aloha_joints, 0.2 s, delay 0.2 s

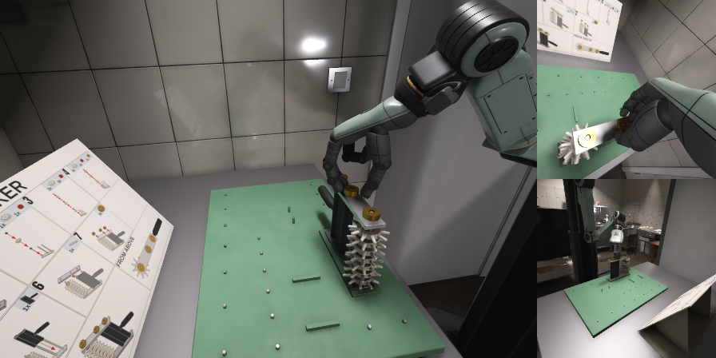R joints -24 -1 129 -34 -107 47, 482 71 191, -1 0 -100, 78 -63 -1, 28, tips 19 32 149, 30 80 150, 8 79 150, -13 49 79. Torso joints 816. Base. Camera 631 481 422, 2 -89 -46, -100 0 -4
[-0.420, -0.014, 2.246, -0.585, -1.860, 0.822, 0.25, 0.019, 0.032, 0.149, 0.030, 0.080, 0.150, 0.008, 0.079, 0.150, -0.013, 0.049, 0.079, 0.816, 0.000, 0.000, 0.000]

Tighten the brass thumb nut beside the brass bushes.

[-0.432, 0.011, 2.304, -0.581, -1.901, 0.746, 0.28, 0.019, 0.030, 0.149, 0.030, 0.082, 0.150, 0.008, 0.082, 0.150, -0.013, 0.049, 0.079, 0.816, 0.000, 0.000, 0.000]
